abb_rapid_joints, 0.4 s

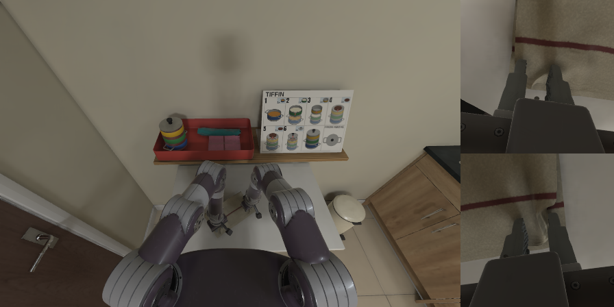R joints -11 83 20 69 -8 0 -16, 469 -107 26, 15 3 -99, 57 -82 6, 26. L joints -23 93 -6 103 -1 -11 59, 351 64 28, 2 -2 -100, 57 -82 3, 26. Torso joints 885. Base. Head 0 48. Camera 23 0 1009, 67 0 -74, 0 -100 0
T_ROB_R: MoveAbsJ [-11.3,82.6,20.1,68.5,-7.7,-0.3,-16.0], vmax, fine, tool0;
T_ROB_R: g_MoveTo 26.1;
T_ROB_L: MoveAbsJ [-23.1,92.5,-5.5,102.5,-1.1,-11.3,59.1], vmax, fine, tool0;
T_ROB_L: g_MoveTo 25.8;
Set_torso [884.6];
Set_base [0.0,0.0,0.0];
Set_head [-0.1,48.0];

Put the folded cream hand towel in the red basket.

T_ROB_R: MoveAbsJ [-11.6,74.0,26.3,71.3,-0.1,-1.9,-23.4], vmax, fine, tool0;
T_ROB_L: MoveAbsJ [-22.5,86.6,-5.4,106.9,-1.9,-8.7,53.0], vmax, fine, tool0;
